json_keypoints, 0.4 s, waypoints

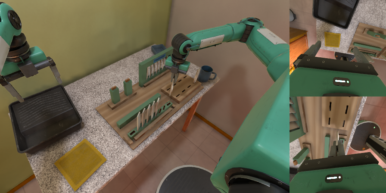R 500 -216 175, 0 -1 -100, -95 -30 0, 4. L 680 319 352, 0 0 -100, 0 -100 0, 110. Camera 201 340 701, 45 -50 -74, -72 -70 3
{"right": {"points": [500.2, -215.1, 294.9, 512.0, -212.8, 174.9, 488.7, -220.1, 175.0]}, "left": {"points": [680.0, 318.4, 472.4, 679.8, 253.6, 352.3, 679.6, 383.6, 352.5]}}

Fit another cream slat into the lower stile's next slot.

{"right": {"points": [478.8, -123.7, 292.9, 488.1, -120.2, 172.9, 469.6, -128.9, 172.9]}, "left": {"points": [679.9, 318.6, 472.4, 679.9, 253.7, 352.4, 679.7, 383.7, 352.5]}}
